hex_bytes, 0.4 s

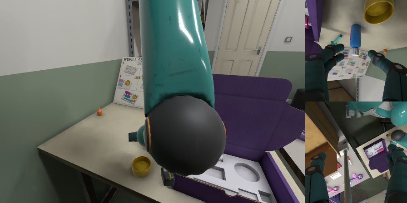R 220 -147 -145, -12 98 15, -69 -19 70, 126, tips 0 -75 146, 12 74 147, -12 74 147. L 3 224 277, -11 63 77, -99 0 -14, 50, tips 0 34 145, 12 -33 147, -12 -33 146. Base. Head 46 24. Camera 324, 0 40 91, 100 0 0

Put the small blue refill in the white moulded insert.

80080080080080080000080080080080080080080080080081D8048B8800800800998800800800800800800800800800800800800800800
